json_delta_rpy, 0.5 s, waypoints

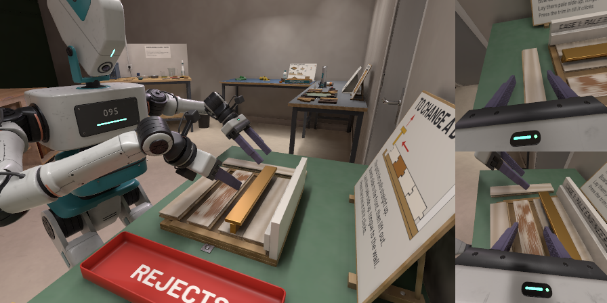R 544 78 55, 9 75 -66, 99 -13 -1, 69. L 520 329 39, 72 15 -67, 21 -98 0, 86. Base. Camera 911 -398 368, -56 74 -36, 80 60 -1

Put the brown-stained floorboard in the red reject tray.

{"right": {"position": {"x": -1.0, "y": -0.8, "z": -10.0}, "rotation": {"roll": 2.7, "pitch": -1.1, "yaw": 18.2}}, "left": {"position": {"x": 0.1, "y": 0.0, "z": -0.1}}}
